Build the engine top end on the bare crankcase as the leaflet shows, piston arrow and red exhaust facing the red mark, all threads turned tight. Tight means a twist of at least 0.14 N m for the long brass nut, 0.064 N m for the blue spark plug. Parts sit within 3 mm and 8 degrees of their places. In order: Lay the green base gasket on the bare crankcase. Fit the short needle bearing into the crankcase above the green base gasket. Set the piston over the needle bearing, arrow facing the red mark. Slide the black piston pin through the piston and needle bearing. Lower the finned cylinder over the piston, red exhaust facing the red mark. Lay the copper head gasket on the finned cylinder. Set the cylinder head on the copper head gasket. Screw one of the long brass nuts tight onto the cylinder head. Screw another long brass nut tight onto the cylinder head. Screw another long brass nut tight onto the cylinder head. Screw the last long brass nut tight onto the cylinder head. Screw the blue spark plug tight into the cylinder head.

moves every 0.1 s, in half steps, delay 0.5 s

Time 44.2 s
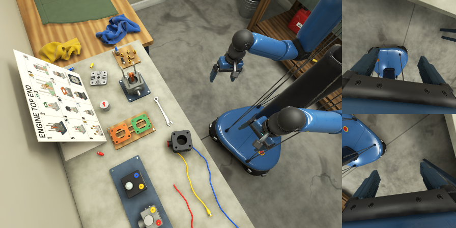C566 R567685376494600493401494490094e645651394 L588685303487599503447491584094e673647310

hold
R493492484493506500500 L506494487497498505500
R482480461482518498500 L511486467491496511500
R472468435471528498500 L516476444485492517500
R463458416461536499500 L522468424481488523500
R457452407454540502500 L526462413477488526500
R455452406454540506500 L529460409474488526500
R453450409456540510500 L529460409474486526500
R452450411457540513500 L530458410474486526500
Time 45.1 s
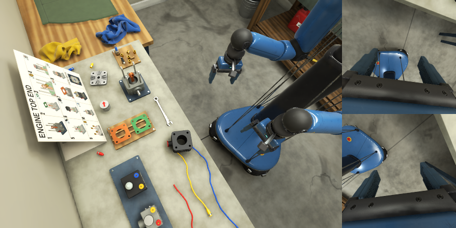C566 R564681367493598481400494503094e641652393 L590682296479598496444492583094e678648310

R453450414459540517500 L530458410472486525500
R452452418462540519500 L530458410472486525500
R457456429467536519500 L530458410471486524500
R464462440471530520500 L530458410472486522500
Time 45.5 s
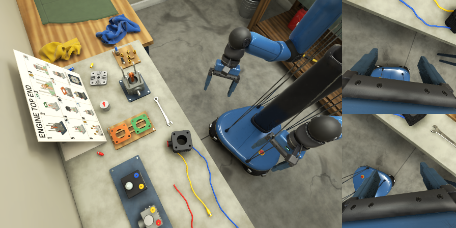C566 R554671347480586454406497535094e636652393 L596674277462589476438495578094e690651310

R475474461480520513500 L527462423476488520500
R491488485491508506500 L521470440479492515500
L513482464486494508500
L506492487
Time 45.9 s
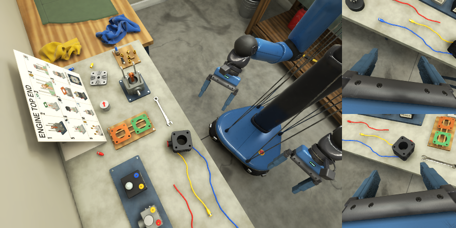C566 R543660327452565441422500563094e637652394 L604663254449571451430498571094e700652312

L501498498499500502500
hold
R500500500
R487508501500502500500
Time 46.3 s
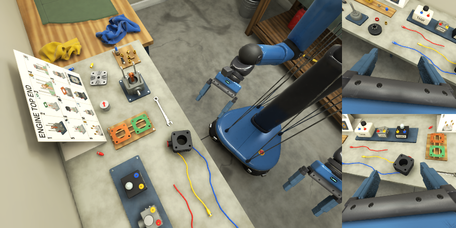C566 R541657324446559440426500567094e637652395 L608658243446559440426500567094e705652313

R467520503500504500500
R446532504502508501500
R429542505502510501500 L497500501
R420548507500512500500
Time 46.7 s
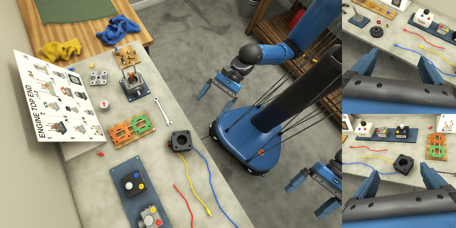C566 R541657324446559440426500567094e637652395 L608658243445559440426500568094e705652314

R416550506500514500500
R416550506501512498500
R416548506501512498500
R416550506500514500500
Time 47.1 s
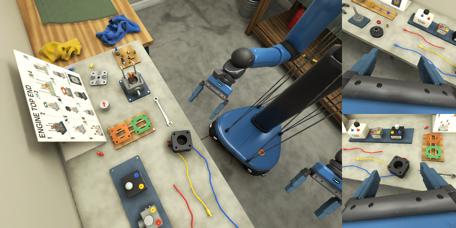C566 R527666325442559444430500572094e632652392 L608658243445559440426500568094e705652314

R416550506500514500500
R416550509502514501500
R416550509502512501500
R418550507500512500500
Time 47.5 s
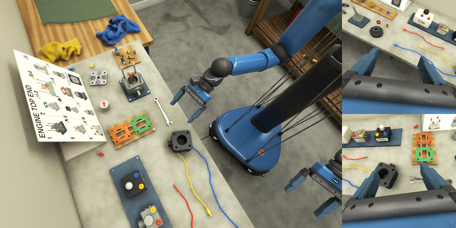C566 R508677326437560450438500578094e620652387 L608658243445559440426500568094e705652314

R419548506500514500500
R429542505501512498500
R445532505501508498500
R465518504500506500500
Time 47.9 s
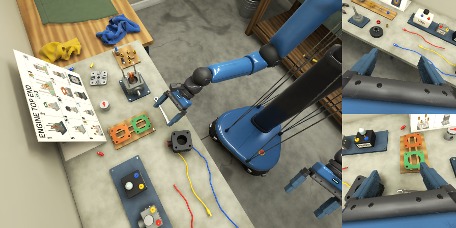C566 R492687327433560455444500583094e606649382 L608658243445559440426500568094e705652314

R487506501
hold
hold
hold
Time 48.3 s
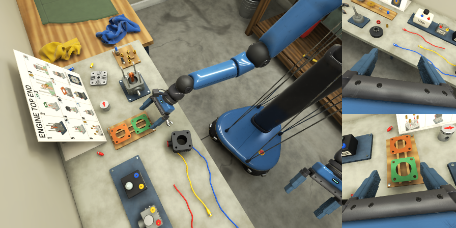C566 R476696328430560461451500587094e590642377 L608658243445559440426500568094e705652314

hold
R492514495
R485526490
R482528491
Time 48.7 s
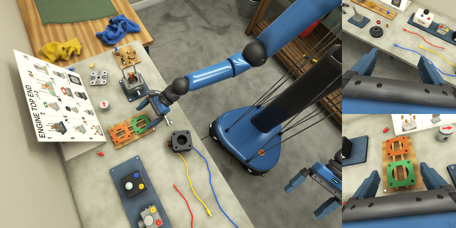C566 R475697328430560462452500588094e589641377 L608658243445559440426500568094e705652314

R484526492
R486522492
R488518493
R493510496
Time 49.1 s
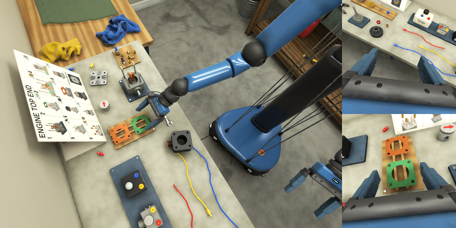C566 R473701327430560462452500588094e585639375 L608658243445559440426500568094e705652314

hold
hold
hold
hold
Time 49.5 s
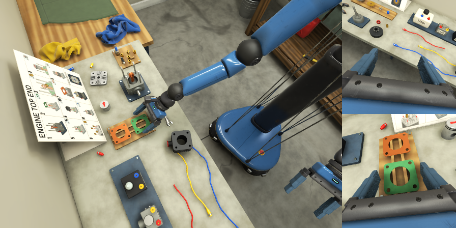C566 R470706325430560462452500588094e578634372 L608658243445559440426500568094e705652314

R502500501500500500483
hold
hold
hold
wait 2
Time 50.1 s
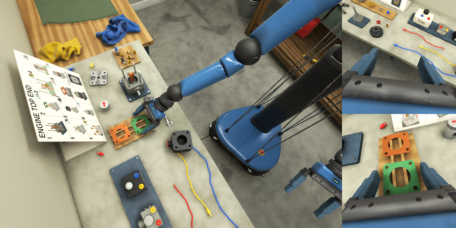C566 R470706325430560462452500588094e577633372 L608658243445559440426500568094e705652314

R499476509
R498450525
R501432548
R502422565
R500418571
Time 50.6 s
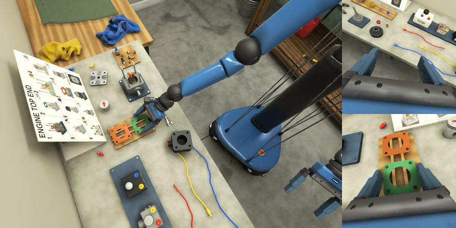C566 R470706325430560462452500588080e577633372 L608658243445559440426500568094e705652314

R499418573500498500500
R498418572
R497420569
R499434558
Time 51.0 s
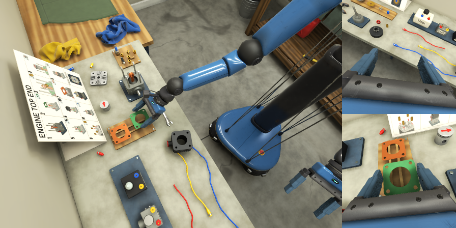C566 R470692335430560462453500588080e586640379 L608658243445559440426500568094e705652314

R500450542
R498472522
R497490508
hold
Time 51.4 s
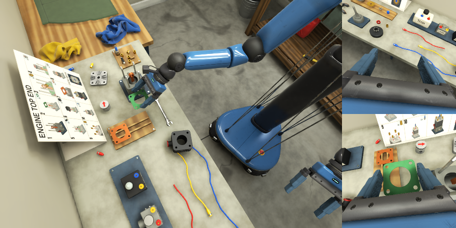C566 R470674351430560462452500588080e589643385 L608658243445559440426500568094e705652314

hold
R489502521
R475504548
R463504571
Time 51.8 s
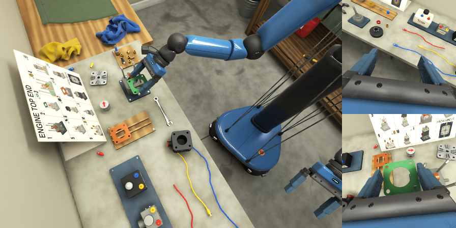C566 R469668357430560461452500588080e589643387 L608658243445559440426500568094e705652314

R455506583
R459506576500502500500
R469506556
R485508528
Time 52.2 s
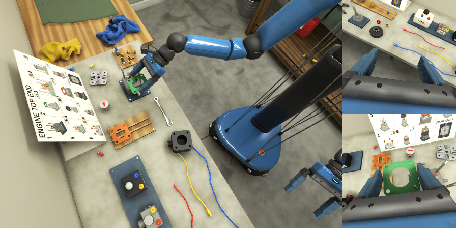C566 R467668360430560462452500588080e587642389 L608658243445559440426500568094e705652314

R496508510
R502508501
R501508498
R501510498
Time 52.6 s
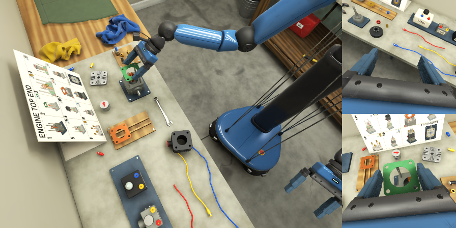C566 R459669376430560462452500588080e579637395 L607658243445559440426500568094e705652314

R500508500
hold
R500500500
hold
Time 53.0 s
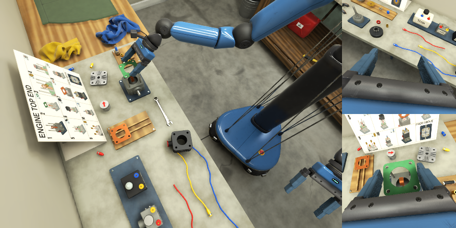C566 R457671378430560462453500588080e578636395 L608658243445559440426500568094e705652314

hold
hold
hold
R500518500
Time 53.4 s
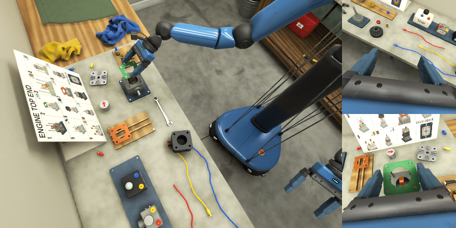C566 R457673378430560462453500588080e578636395 L608658243445559440426500568094e705652314

R500538500
R502552501
R502556501
R501556503
R499550502
R500536500
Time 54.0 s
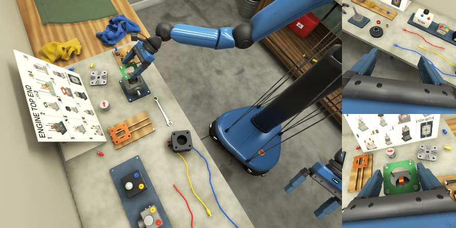C566 R457677378430560462453500588080e578636395 L608658243445559440426500568094e705652314

R503522499
R500508500
R500502500
hold
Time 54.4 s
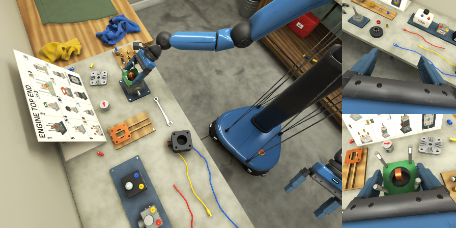C566 R457690378430560462453500588080e576634395 L608658243445559440426500568094e705652314

hold
R500498500500500500514
hold
hold
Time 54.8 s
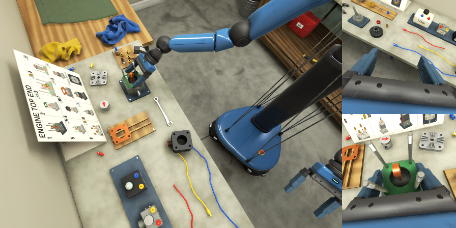C566 R457692378430560462453500588080e575634395 L608658243445559440426500568094e705652314

hold
hold
hold
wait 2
R505478503
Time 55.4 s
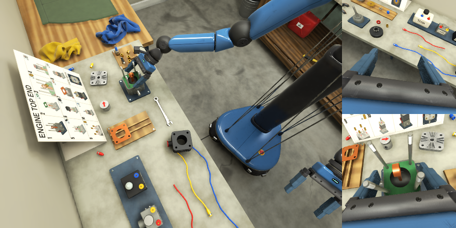C566 R457692378430560462453500588094e575634395 L608658243445559440426500568094e705652314

R511452505
R518430509
R522416509
R538420500501498498500
R553434486501494498500
R570462468501490498500
R583488455501488498500
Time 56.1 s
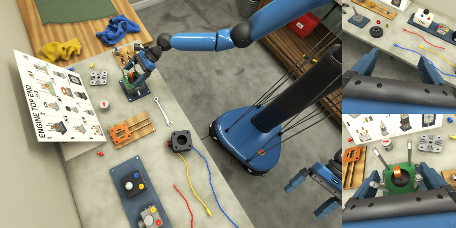C566 R459683379430560462453500588094e580637396 L607658243445559440426500567094e705652314

R588498449501486498500
R590498448501486498500
R590498448499486497500
R588500449499486497500
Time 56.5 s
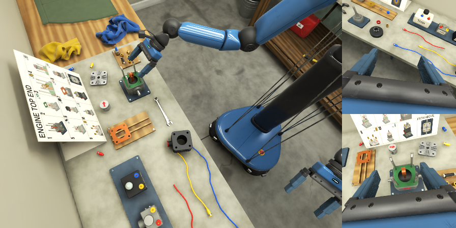C566 R468669378431561461451500587094e590643394 L608658243445559440426500567094e705652314

R588500449501486498500
R585498452501486498500
R570498459501488498500
R552500469501492498500
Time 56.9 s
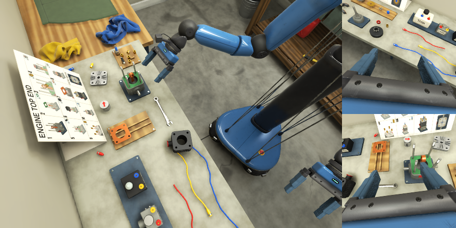C566 R488668368436563456443499582094e605649392 L608658243445559440426500567094e705652314

R527502484
R508502495498498499500
R500500500
hold
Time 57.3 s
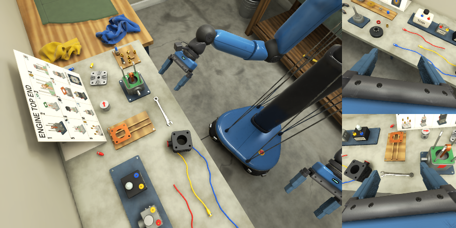C566 R507667357441564450435499576094e619652391 L608658243445559440426500567094e705652314

R500498500 L500498500
R500488500e498490499 L502488501e500490500
R500476500e500476500 L502476501e500476500
R500470500e500468500 L500470500e500468500
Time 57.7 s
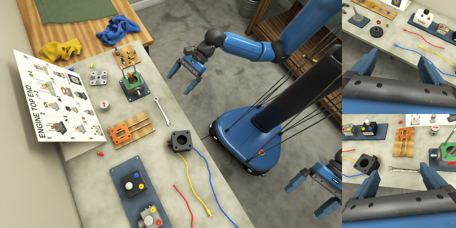C566 R512668355443564449433500574094e622652391 L608658243445559440426500568094e705652314

R500476500e500474500 L500476500e500474500
hold
hold
hold
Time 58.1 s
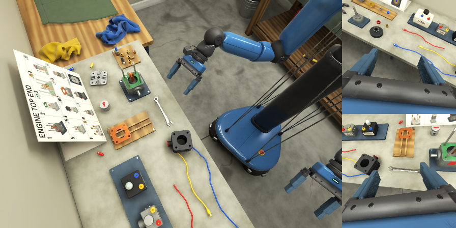C566 R512665354443564449433500574094e621650391 L608655243445559440426500568094e705650314

R500498500
hold
hold
B503498499
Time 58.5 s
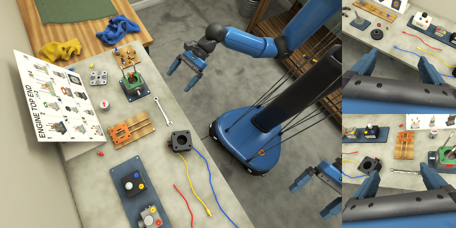C566 R512662354443564449433500574094e622646391 L608652243445559440426500567094e705647314

B507494496
B512490493
B517487491
B521484489
B525480487
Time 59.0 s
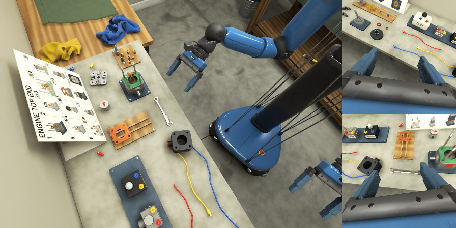C566 R512662355443564449433500574094e621646391 L607652243445559440426500568094e705647314

B528477485
B531475484
B533473482
B535472481
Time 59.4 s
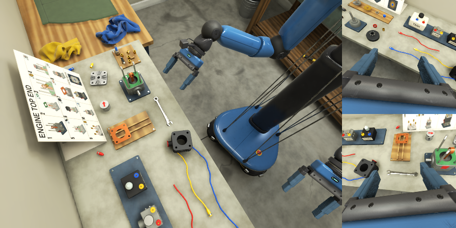C566 R503662358442564450435500576094e613646391 L595652244444559442428500570094e694647312

B536470480
B537469480
B538469480
B538470480
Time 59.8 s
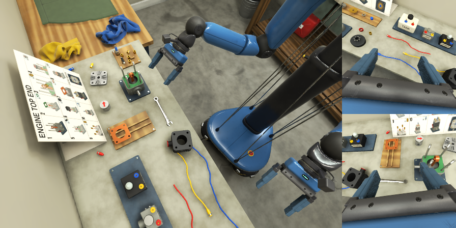C566 R485662366439564453439500579094e597646394 L572652247441559445432500573094e674647310

B537470480
B535471480
B533473482
B531475483
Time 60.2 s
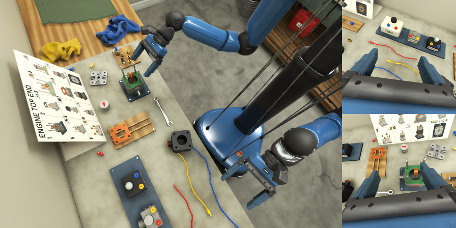C566 R466662375437564457443500582094e577646397 L547652252438559448436500577094e649647310

B528477485
B525480487
B521484489
B517487491
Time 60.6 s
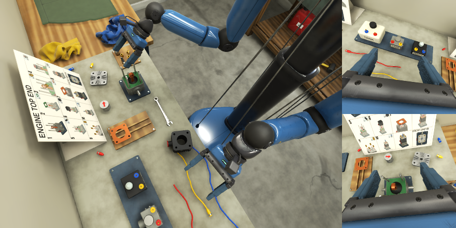C566 R446662387434564461449500586094e559646402 L519652259435559452441500580094e626647310

B512490493
B508494495
B503497498
hold
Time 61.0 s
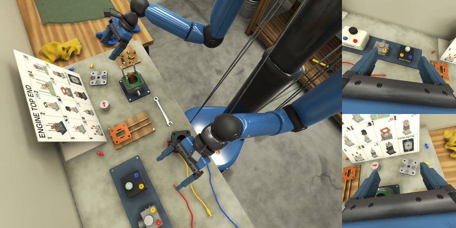C566 R431662398433564464453500588094e546646406 L497652266433559455445500583094e609647311

hold
L503498499
hold
hold
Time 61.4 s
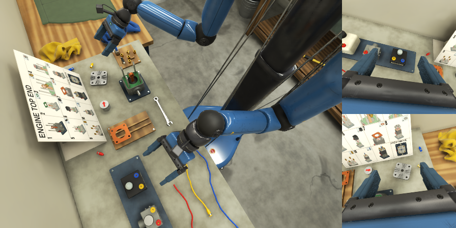C566 R426662401432564465454500589094e542646408 L491652269432559456446500584094e603647312

R508520517506490490460
R522540533512478481460
R531554545516470475460
R534562555521464471500
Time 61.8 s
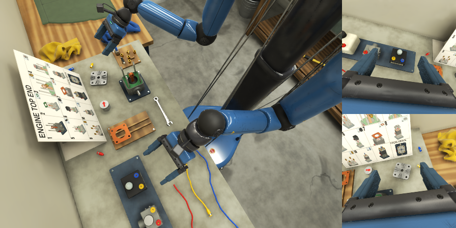C566 R427662401432564465454500589094e542646408 L492652269432559456446500584094e603647312

R537566561526462469500
R537568561528462470460
R538568564531460472460
R538568567535460475468
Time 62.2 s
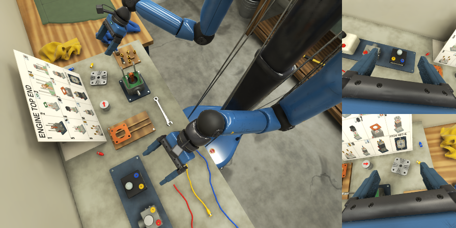C566 R430668405442572462445500583094e537646410 L491652268432559456446500584094e603647312

R539568569535460477500
R535564569536460480500
R529554559533466485500
R521542546527474491500
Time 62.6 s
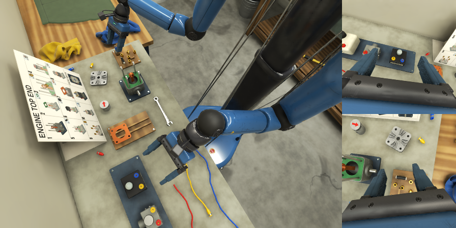C566 R439685421475591467420500560054e528644414 L491652269432559456446500584094e603647312

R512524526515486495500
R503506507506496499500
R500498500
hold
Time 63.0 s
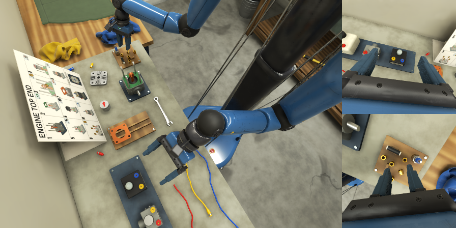C566 R447699435496599488406500535022e524642416 L491652269432559456446500584094e603647312

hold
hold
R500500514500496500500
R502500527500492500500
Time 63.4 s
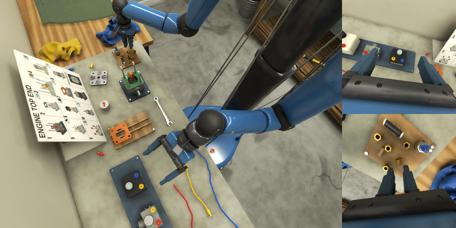C566 R448702439499600495404500528022e524642416 L491652269432559456446500584094e603647312

R503500533500492500500
R501500532500494500500
R500498519500496500500
hold
